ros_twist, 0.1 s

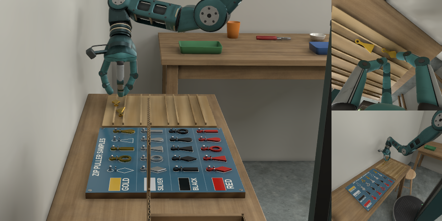R 528 -74 853, 0 0 -100, 2 -100 0, 17, tips 0 -8 152, 29 17 153, -8 5 152. Base. Camera 461 1393 1302, -4 -94 -33, -100 4 2

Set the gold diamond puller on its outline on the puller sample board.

twist: {linear: {x: 0.003, y: -0.007, z: -0.015}, angular: {x: 0.00, y: 0.00, z: 0.00}}
gripper: {position: 0.014}
thumb: {thumb_x: 0.000, thumb_y: 0.000, thumb_z: 0.000}
index: {index_x: 0.000, index_y: 0.000, index_z: 0.000}
middle: {middle_x: 0.000, middle_y: 0.000, middle_z: 0.000}
cmd_vel: {linear: {x: 0.000, y: 0.000}, angular: {z: 0.00}}
